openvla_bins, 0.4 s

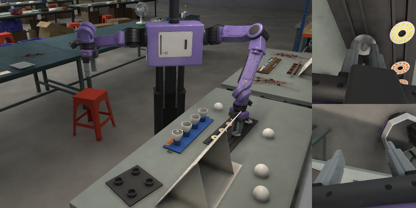R -340 -169 1383, 1 90 43, 16 -42 89, 75. L 426 138 1391, 1 90 43, -48 -38 79, 23. Base. Camera 770, -1 -90 -43

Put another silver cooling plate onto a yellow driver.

128 128 128 128 128 128 203 128 132 129 128 128 128 62 128 128 128
